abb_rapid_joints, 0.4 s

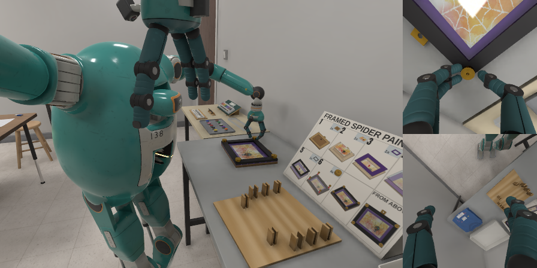R joints 95 80 -47 107 115 -115 -33, 370 -286 1195, 0 0 -100, 0 100 0, 126, tips 0 -75 146, 12 74 147, -12 74 147. L joints 3 88 -19 86 -89 65 168, 313 602 803, 2 -2 -100, -99 16 -2, 29, tips 0 23 145, 12 -22 147, -12 -22 147. Torso joints 484. Base. Camera 529 -545 1264, -39 84 -37, 91 42 -1
T_ROB_R: MoveAbsJ [95.2,80.5,-47.4,106.8,115.1,-115.4,-33.4], vmax, fine, tool0;
T_ROB_R: g_MoveTo 126.1;
T_ROB_R: Set_thumb [0.0,-74.9,145.6];
T_ROB_R: Set_index [11.5,73.7,146.7];
T_ROB_R: Set_middle [-11.5,73.7,146.7];
T_ROB_L: MoveAbsJ [3.4,88.2,-19.1,86.0,-89.0,65.4,167.7], vmax, fine, tool0;
T_ROB_L: g_MoveTo 28.6;
T_ROB_L: Set_thumb [0.0,23.3,145.4];
T_ROB_L: Set_index [11.5,-22.2,147.0];
T_ROB_L: Set_middle [-11.5,-22.5,146.6];
Set_torso [484.3];
Set_base [0.0,0.0,0.0];

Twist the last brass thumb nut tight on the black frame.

T_ROB_R: Set_index [11.5,73.6,146.8];
T_ROB_R: Set_middle [-11.5,73.6,146.8];
T_ROB_L: MoveAbsJ [3.7,88.1,-19.3,86.1,-89.2,65.5,167.7], vmax, fine, tool0;
T_ROB_L: g_MoveTo 21.0;
T_ROB_L: Set_thumb [0.0,19.8,144.9];
T_ROB_L: Set_index [11.5,-16.8,146.9];
T_ROB_L: Set_middle [-11.5,-18.3,146.5];
Set_base [-0.2,0.0,0.0];
